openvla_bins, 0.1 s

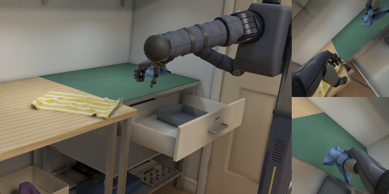R 79 -135 1999, -16 93 33, -76 -33 56, 4, tips 16 63 118, 21 82 125, 4 82 125, -13 78 122, -28 80 109. L 5 -69 1680, -21 90 39, 68 42 -60, 48, tips 15 -15 124, 21 -79 126, 4 -79 125, -12 -79 122, -28 -81 109. Base. Camera 1336, 9 -95 -28

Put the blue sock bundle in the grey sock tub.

145 130 132 128 131 130 0 128 128 128 128 128 128 128 128 128 128 128 128 128 128 128 128 128 128 128 128 128 128 128 128 128 128 128 128 128 128 128 128 128 128 128 128 128 128 128 128
